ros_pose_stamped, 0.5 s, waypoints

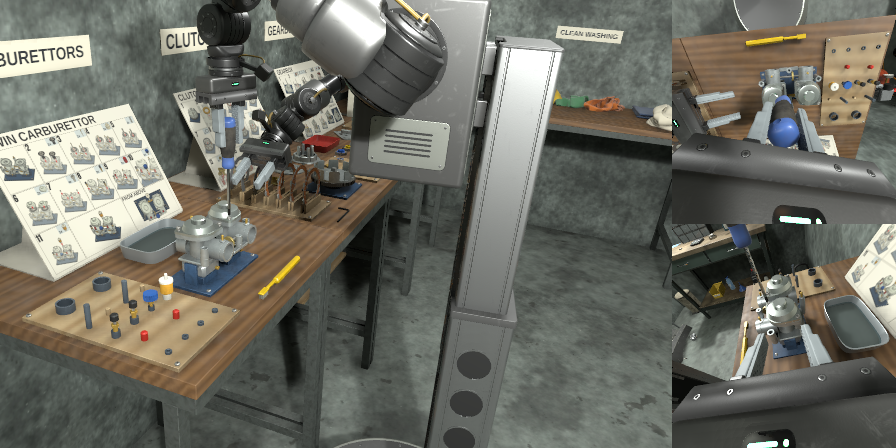R 418 -130 1008, 13 90 -42, 99 -15 0, 48. L 403 5 1139, -4 2 -100, 44 90 0, 33. Base. Camera -19 987 1428, 18 -90 -40, -97 -23 6
right_pose: {position: {x: 0.4177, y: -0.1295, z: 1.0076}, orientation: {x: -0.640, y: -0.550, z: -0.406, w: 0.351}}
right_gripper: {position: 0.0476}
left_pose: {position: {x: 0.4029, y: 0.0050, z: 1.1387}, orientation: {x: -0.226, y: -0.974, z: -0.003, w: 0.021}}
left_gripper: {position: 0.0327}
base: {forward: 0.0000, left: 0.0000, turn_left: 0.000}

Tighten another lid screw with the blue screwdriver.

right_pose: {position: {x: 0.4176, y: -0.1295, z: 1.0075}, orientation: {x: -0.638, y: -0.553, z: -0.406, w: 0.349}}
left_pose: {position: {x: 0.4026, y: 0.0008, z: 1.1393}, orientation: {x: 0.340, y: -0.940, z: 0.008, w: 0.021}}
left_gripper: {position: 0.0001}
base: {forward: -0.0001, left: 0.0000, turn_left: -0.001}
